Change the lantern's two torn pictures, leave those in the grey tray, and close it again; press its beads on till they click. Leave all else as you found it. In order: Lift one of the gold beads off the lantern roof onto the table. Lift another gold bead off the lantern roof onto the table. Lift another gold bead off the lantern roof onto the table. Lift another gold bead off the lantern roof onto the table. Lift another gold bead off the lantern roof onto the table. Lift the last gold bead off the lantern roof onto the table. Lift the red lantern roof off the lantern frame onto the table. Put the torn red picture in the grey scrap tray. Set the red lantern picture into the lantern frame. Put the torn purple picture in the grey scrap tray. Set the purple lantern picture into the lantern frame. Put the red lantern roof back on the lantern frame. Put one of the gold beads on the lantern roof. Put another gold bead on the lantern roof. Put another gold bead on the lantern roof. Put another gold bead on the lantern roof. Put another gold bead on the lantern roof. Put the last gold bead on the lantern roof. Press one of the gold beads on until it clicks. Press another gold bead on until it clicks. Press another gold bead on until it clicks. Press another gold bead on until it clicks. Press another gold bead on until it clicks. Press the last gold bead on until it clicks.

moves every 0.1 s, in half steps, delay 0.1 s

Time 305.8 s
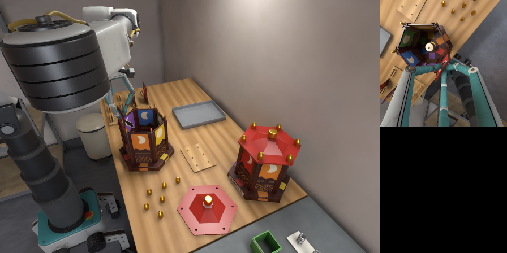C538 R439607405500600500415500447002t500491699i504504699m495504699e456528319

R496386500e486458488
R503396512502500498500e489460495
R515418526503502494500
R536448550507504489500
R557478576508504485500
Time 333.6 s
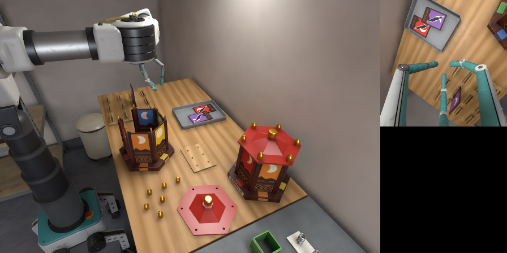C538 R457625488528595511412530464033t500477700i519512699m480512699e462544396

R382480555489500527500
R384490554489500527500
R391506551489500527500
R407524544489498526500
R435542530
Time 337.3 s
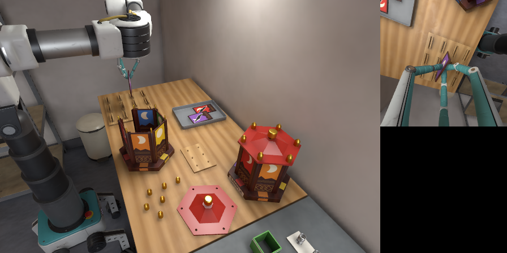C538 R427614487500600501402500482000t500492699i504504698m496504699e459544404

R518422381498536500500
R518426379498536502500
R518430379498536502500
R517434377498536500500
R517436375498536500500
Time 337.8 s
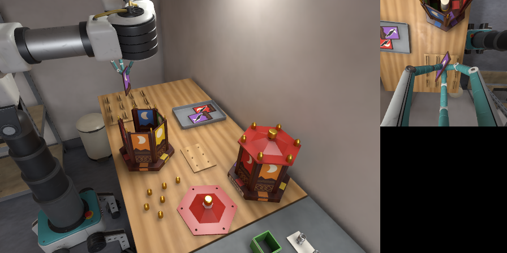C538 R432598462500600501400500508000t500492699i504504698m496504699e466536380

R519442371498538500500
R521452371498540500500
R519468373498540500500
R516488385498538500500
R510514416498528500500
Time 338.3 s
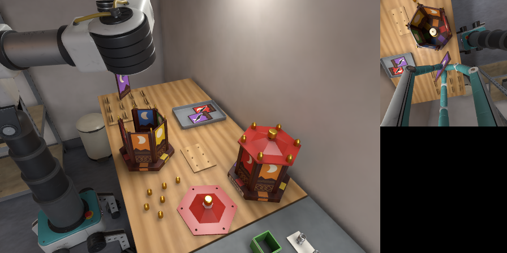C538 R437586432500600501408500538000t500492699i504504698m496504699e466532348

R504534451498516500500
R500532480
hold
R498506500
hold
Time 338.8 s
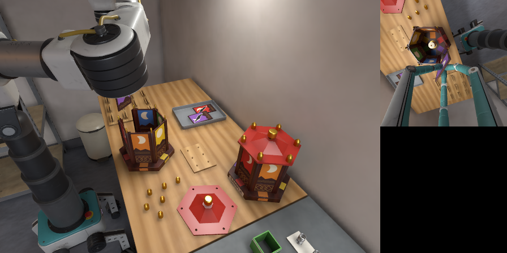C538 R438591423500600501412500547000t500492699i504504698m496504699e465535341

hold
hold
R496510500498500498500
R496522500498500496500
R496532500
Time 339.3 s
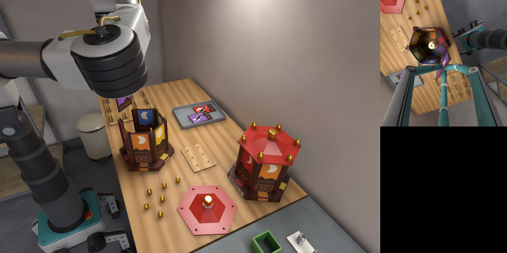C538 R438592423500600500412500547000t500492699i504504698m496504699e465535341

R498534502e497510490
R498530500
R498524500
R496520500
R496516502
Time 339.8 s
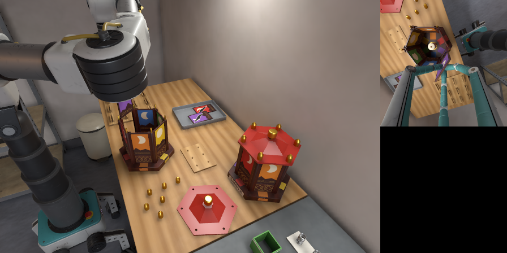C538 R439600423501600499412502547000t500492699i504504698m496504699e465538341

R496510500
hold
hold
hold
R498520502
R498540502
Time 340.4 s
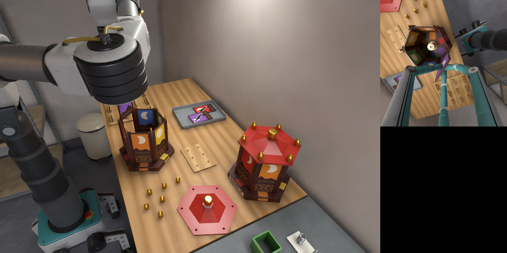C538 R439601423501600500412501547000t500492699i504504698m496504699e465539340

R496562502
R496574502500502498500
R496582500
R496582500
R498574500
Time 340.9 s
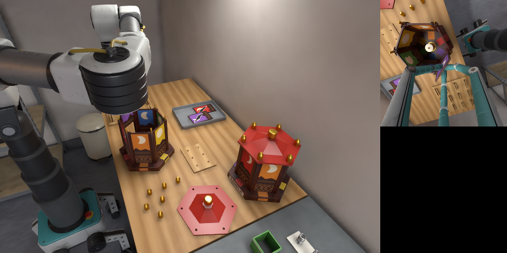C538 R439614423502600499412502548000t500492699i504504698m496504699e465545340

R498562500
R498546500
R498530500
R498516500
hold
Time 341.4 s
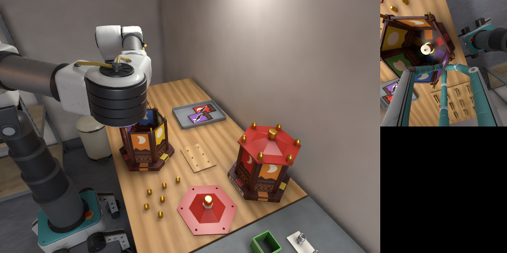C538 R439626423502600499412502548000t500492699i504504698m496504699e464551340

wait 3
R498502500
Rt500512496i487491494m514490493
Rt500504499i495497498m505497498
R498500500t500499500i501500500m499500500
Rt500499500i501500500m499500500
Rt500498500i502500500m498500500
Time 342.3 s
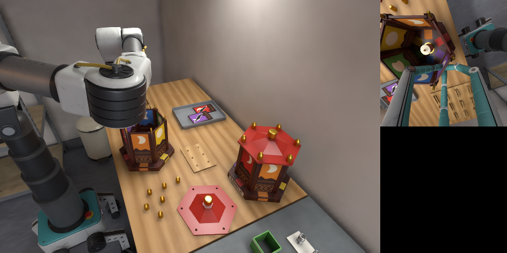C538 R439627423502600499412502548002t500492699i505505699m495505699e464551340

R498496500t500498500i502500500m498500500
R498488500t500494500i506502500m493503500
R498460500t500489500i513505500m486506500e501476490
R498432500t500484500i520509500m481509499
R509418489500496500500t500485500m485507500
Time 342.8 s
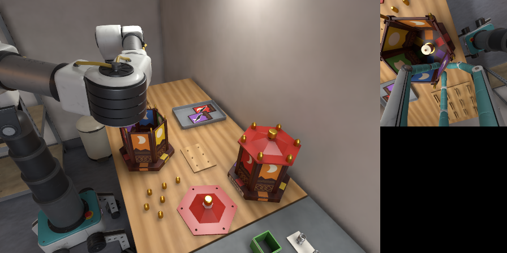C538 R439622423502600499412502548030t500479699i518511699m481511699e465549340

R525420475500492500500i508505500m492504500
R554438447500488500500i502501501
R576456426500484502500
R592476410500482502500
R597492406500482500500
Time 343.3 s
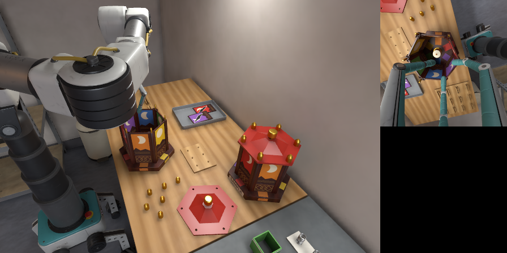C538 R451610412501600500408501540049t500470699i527515700m474515699e460543325

R599504403500482500500
R599512405500482500500e447494410
R599518405500482500500e448496420
R599522405500484498500
R597526406500484498500
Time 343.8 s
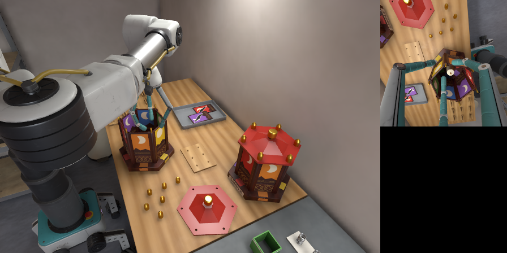C538 R470613394500600501404500529048t500470699i527515700m474515699e451543309

R597530406498484498500
R596534408498484498500
R596540408500484498500
R594544408500484498500
R592550410500484500500
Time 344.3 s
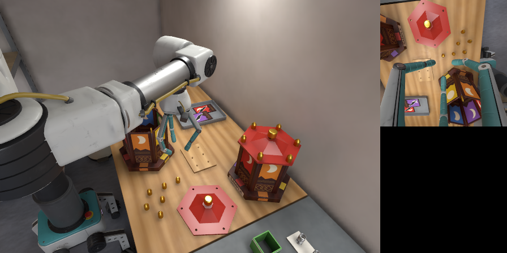C538 R493621372500600501401500516048t500470699i527515700m474515699e443545298

R590556413500484500500
R587564417500484498500
R579576424498484498500
R569586433498486498500e512520517
R549588454e514516518
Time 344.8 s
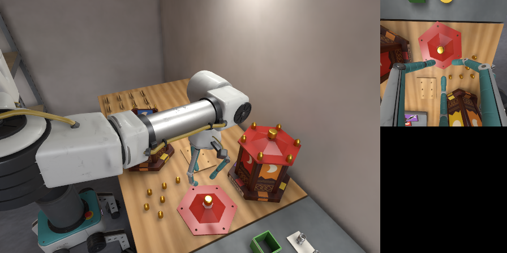C538 R511636355499600500400499505048t500470699i527515700m474515699e444548299

R527578473e510520515
R509552489e505518509
Re502510504
R498506500
hold
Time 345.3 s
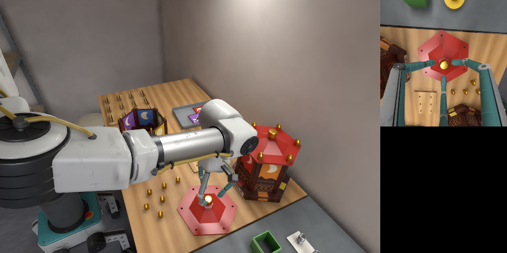C538 R515647351500600500400500503048t500470699i527515700m474515699e445551301

hold
hold
R494510501t500504500i495497499m504498500
R494522501500498500500
R494534501i495497500
R494534501t500504500i496498500m503498500
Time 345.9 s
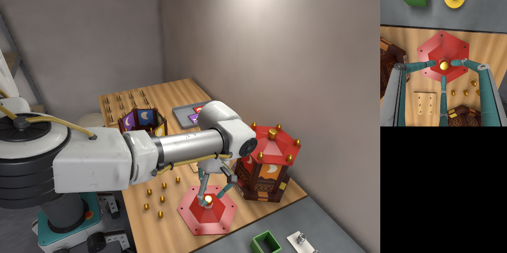C538 R515650351500600500400500503040t500473699i522513699m477514699e445552302

R494530501i496498500m503498500
R496522502t500504500i496498500m503498500
R496514502t500504500i496498500m503498500
Rt500504500i496498500m503498500
Rt500504500i496498500m503498500
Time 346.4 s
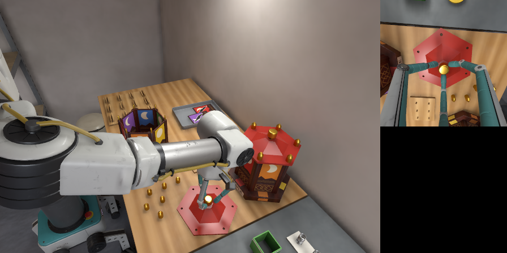C538 R515655351500600500400500502030t500478699i517510699m481511699e446553302

Rt500504500i501500500m503498500
R498496500t500504500i501500500m503498500
R498494500t500501500i497498499m502499500
R498484500t500505498i491495497m507496497
R496468500t500503499i493496498m505497498
R495440505t500504498m506496497
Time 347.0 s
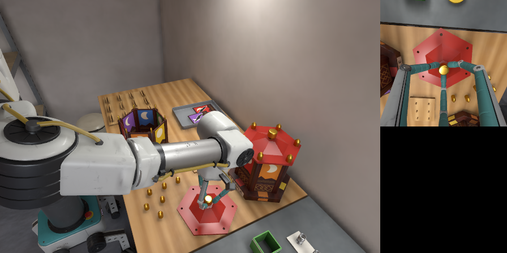C538 R515654351500600500400500502024t500482699i516509699m483510699e445553302

R489414509t500505499i493496498m507496498
R482388518t500506498i491495497m508495497
R471374528t500507498i490495497m509494497
R459370541t500508497i489494496m511493496
R448374553500500500500i488494496
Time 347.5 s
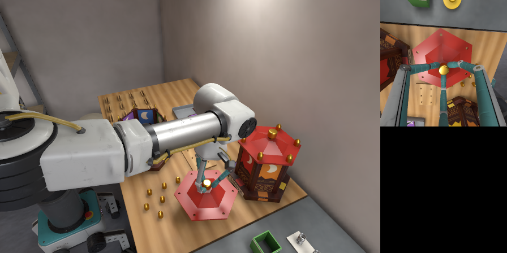C538 R511633355500600500400500502023t500483699i515509699m483509699e443547298

R439382562m512493496
R430390569
R423400578e507474505
R419408584
R414418589500502500500
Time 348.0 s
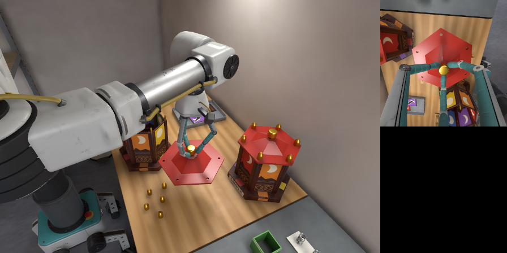C538 R497610370501600500400501502023t500483698i515509699m483509699e443542299

R410426591
R407434594
R405442598
R403452600
R402458603
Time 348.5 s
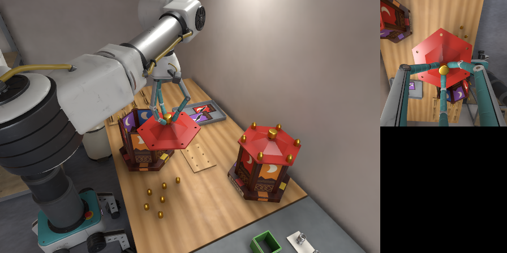C538 R480598388501600500400501503023t500483698i515509699m483509699e448539305

R400470603498502502500e542486567
R401482601e543488573
R407504596e539494572
R418524584
R440540558
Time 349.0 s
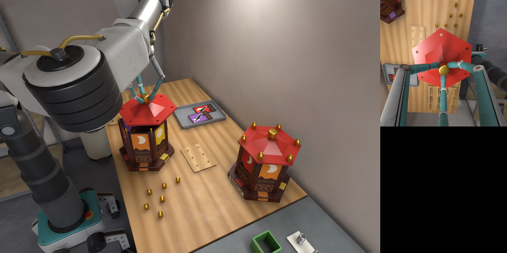C538 R459596410501600499400501504023t500483698i515509699m483509699e459537324

R466546532
R485536512
hold
hold
Rt499507498i489493496
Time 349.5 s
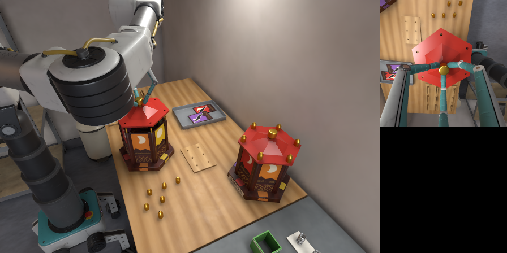C538 R455602414500600499400500504023t500483698i515509699m483509699e461540327

hold
hold
R498508500500498502500
R500516500499498506500
R500524500
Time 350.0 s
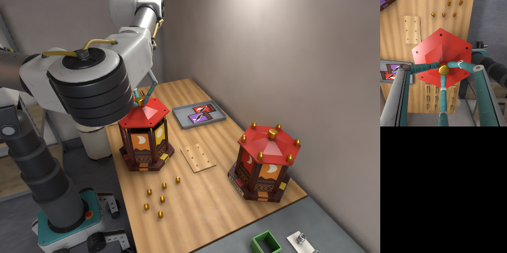C538 R455604414499600499400499504023t500483698i515509699m484509699e461540327

R498524500
R498522500
R496520500
R496522500
R496520500
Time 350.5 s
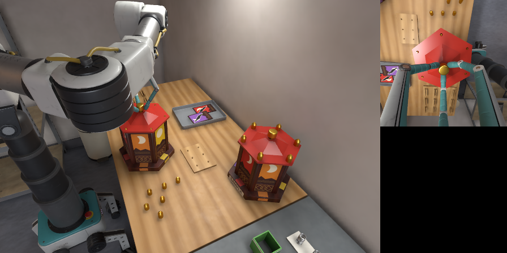C538 R455609414497600499400497503023t500483698i515509699m484509699e461543327

R498512502
R498504502
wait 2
Rt500504499i495497498m506496498
Rt500499500i500500501m500500501
Ri501500500m499500500
R496498500t500498500i501501500m499501500
R496496500t500498500i501501499m498501499
R496488500t500497500i502501500m498501500
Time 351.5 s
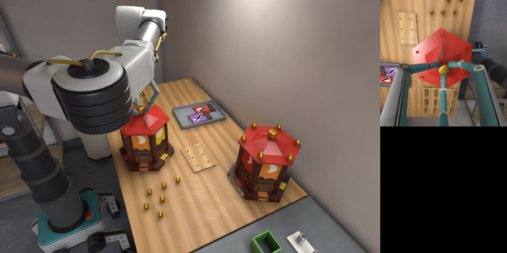C538 R455611414497600499400498503027t500481698i517510699m482510699e461544327

R498466500i503501500m497501500
R500444496t500497500i504502500m498501500
R511438473t500498501m498502500
R524448447t500498501
R538472415500500498500
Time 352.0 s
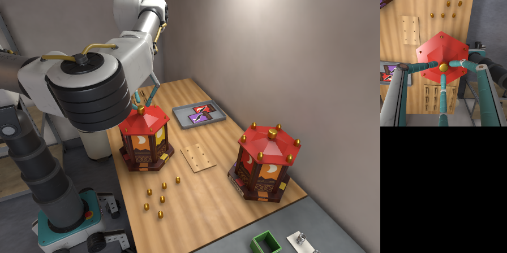C538 R457602410498600499400498504036t500476699i521512699m479512699e459541323

R550498395502498498500t500499500
R553526387
R553548391
R548570399500500498500
R544586410500500496500
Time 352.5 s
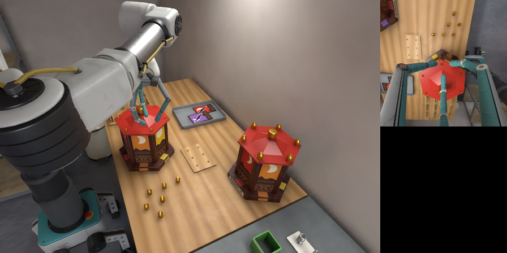C538 R469608388498600500400498503037t500475699i521512699m478512699e447543303

R535600423
R530610434
R524620447
R519626457
R513630470e491520491
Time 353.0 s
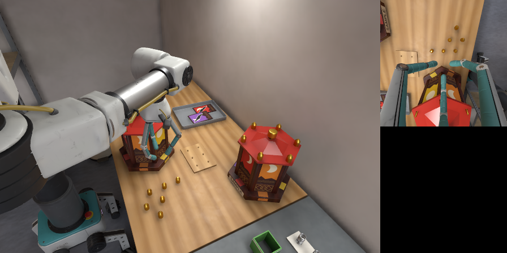C538 R475629375499600500400499503037t500475699i521512699m478512699e440546295

R508628481e500518500
R503612490
R500590496
R498556498
hold
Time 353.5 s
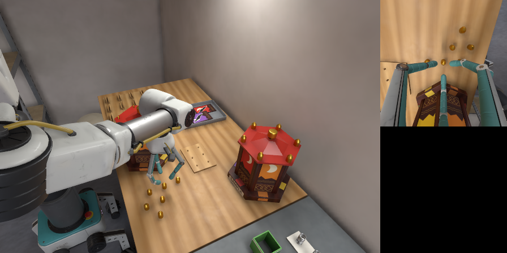C538 R477654372499600500400499503037t500475699i521512699m478512699e441551297

R496508500
hold
hold
hold
R498510502t500504500i496498500m503498500
R498522502500500498500
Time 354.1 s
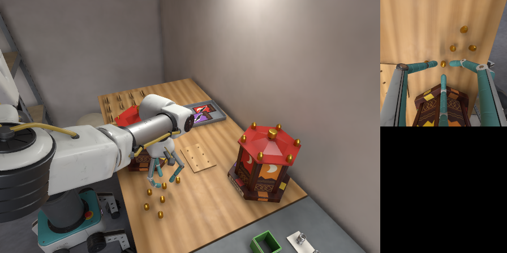C538 R477656372500600500400500503037t500475699i521512699m479512699e441552297

R498532502t500504500
R498534502t500504500i496498500m503498500
R498528502t500504500m503498500
R498522500t500504500i496498500
R498512500t500504500i496498500m503498500
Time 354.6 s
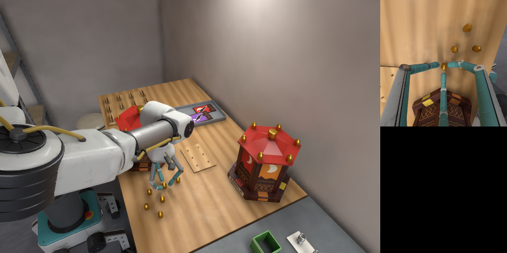C538 R477662372500600500400500503023t500482699i515509699m484509699e442554298

Rt500504500m503498500
R498500502t500504500i497498500m503498500
Rt500504500i497498500m503498500
Rt500504500i496498500m503498500
R496494500t500501500i499499500m501500500
R496474500t500504498i494496497m506497498
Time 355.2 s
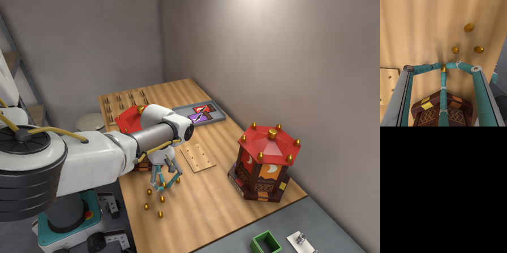C538 R477664372500600500400500503014t500488700i511507700m487507699e442554299

R498446500t500508497i490494496m510494496
R497410504i490494496
R495382507
R494366517t500506498i491495497
R491360525
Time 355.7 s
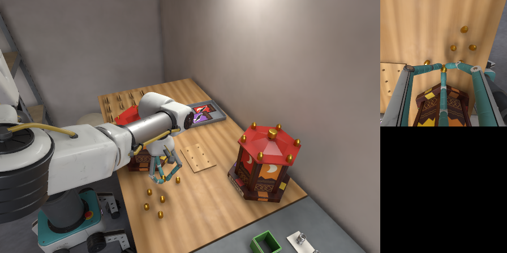C538 R477651372501600500400501503012t500489699i510506699m488507699e440551296

R488362538i491496497
R486364550e521472520
R484372566
R480380581
R477394595
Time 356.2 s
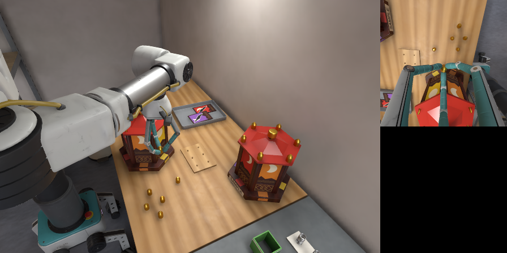C538 R475621382501600500400501503012t500489699i510506699m487507699e445544301

R475408608
R472424620
R471440628
R468460635
R468478637
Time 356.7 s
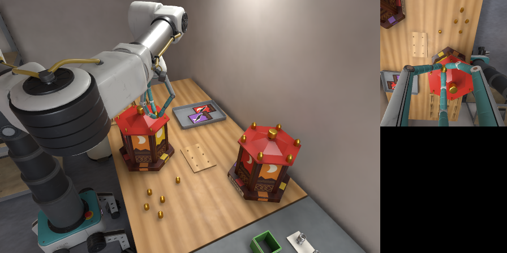C538 R470604406501600500400501503012t500489699i510506699m487507699e459541322

R468502635e542494616
R471526624502500500500e533500607
R477546593
R485556556
R493540525
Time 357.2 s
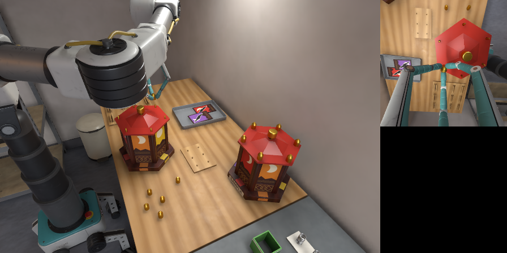C538 R465608431500600500400500503012t500489699i510506699m487507699e466542344

hold
hold
R496500500
hold
hold
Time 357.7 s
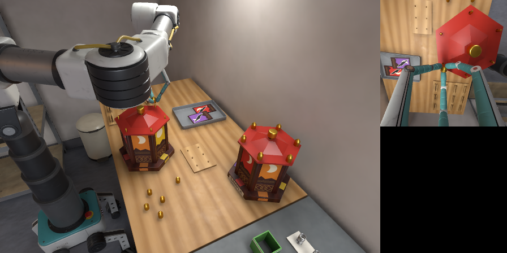C538 R465612433500600500400500503012t500489699i510506699m487507699e466543344

R500504500
R504510498i491497497m510493496
R504516498
R500518498
R498520500
R496518502
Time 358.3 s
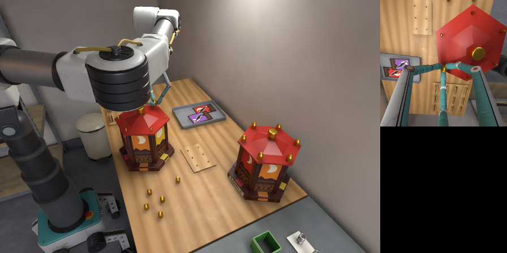C538 R466615432500600501400500503012t500489699i509507699m487506699e466545344

R496514500m510495496
Rt500505498i493497497m509496497
Ri493496497
hold
hold
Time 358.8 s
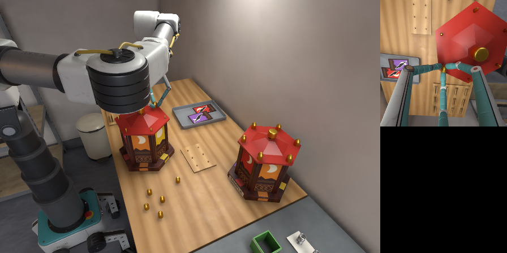C538 R465617432500600501400500503012t500489699i509506699m487507699e466546344

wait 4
R498496498t500502499i497499499m505498498
Rt500499500i500500501m500500501
Ri501500500m499500500
R496496500t500498500i502501500m499501500
R496494500t500498500i502501499m499501499
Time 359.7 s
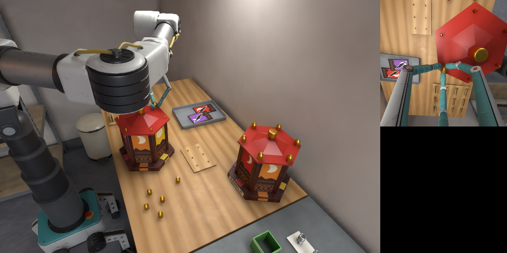C538 R466617432500600500400500503015t500488699i510506699m485507700e466546343

R496488502t500497500i503502500m498501500
R498466500t500491500i509505500m493504500
R500442498t500490500i509505500m494504500
R506432481i508504500
R515438458t500497501
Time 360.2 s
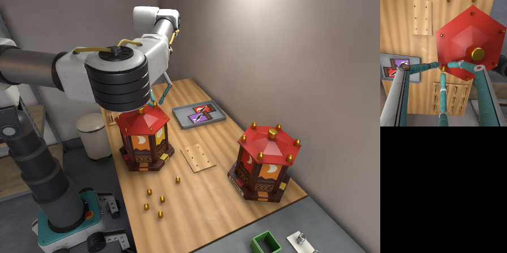C538 R466611432501600501400501503034t500477699i519512699m479511699e466543343

R529458426t500499501
R541476402
R545500388
R546518384
R547534386498500500500e454510399
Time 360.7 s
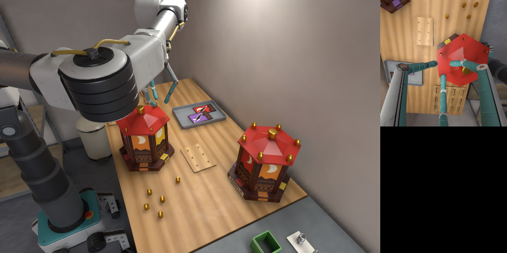C538 R472605417500600501400500503037t500475700i521512699m478512699e462541329

R547546390e453512409
R544560396i500500501e454516421
R541574404e455516427
R536586413
R531596422
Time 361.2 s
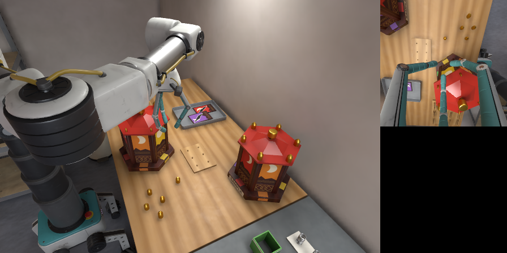C538 R483617392500600500400500503037t500475700i522513700m478512699e451545308

R524606435
R520614447
R514620462
R511620473
R504606485
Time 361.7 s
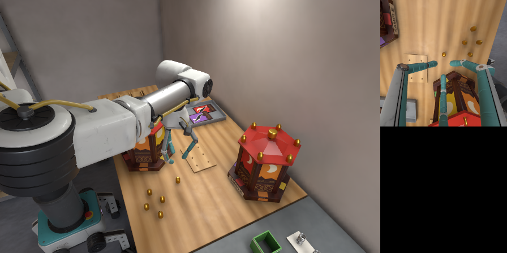C538 R488638380500600500400500503037t500475700i522512700m478512699e447549304

R501586492
R498552498
R496524500
hold
hold
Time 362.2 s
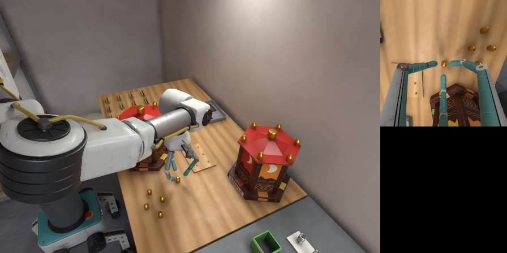C538 R489655378500600500400500503037t500475700i522512700m478512699e447555305

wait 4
R498496502
hold
hold
R498510502t500506500i495497500m504498501
R496524500
R496534500t500506500i495497500m504498500
